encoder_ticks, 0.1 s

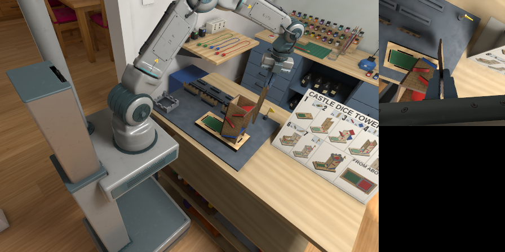R joints -2 36 -34 82 21 69 -67, 597 -189 281, 0 0 -100, 55 -83 0, 5. Torso joints 560. Base. Camera -187 -489 754, 52 48 -71, 73 -67 9
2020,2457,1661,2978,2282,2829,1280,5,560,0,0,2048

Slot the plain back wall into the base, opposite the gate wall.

2030,2433,1617,3052,2298,2795,1386,0,560,0,0,2048
